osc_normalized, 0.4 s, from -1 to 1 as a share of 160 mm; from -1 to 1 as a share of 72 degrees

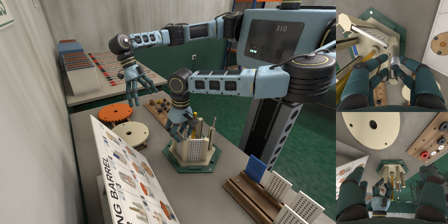R 566 -206 207, -20 37 -91, -87 -49 0, 112, tips 19 -66 131, 19 66 131, -19 66 131, -19 -66 131. L 513 -11 115, -2 -1 -100, 100 -3 -2, 15, tips 19 16 131, 19 -16 131, -19 -16 132, -19 15 131. Base. Camera 801 396 538, -42 -73 -54, -86 51 -1

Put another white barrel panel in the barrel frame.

[0.000, 0.000, 0.000, 0.000, 0.000, 0.000, -1.00, 0.000, 0.000, 0.000, 0.000, 0.000, 0.000, 0.000, 0.000, 0.000, 0.000, 0.000, 0.000, 0.000, 0.007, 0.315, 0.000, 0.000, 0.000, 0.74, 0.000, 0.000, 0.000, 0.000, 0.000, 0.000, 0.000, 0.000, 0.000, 0.000, 0.000, 0.000, 0.000, 0.000, 0.000]
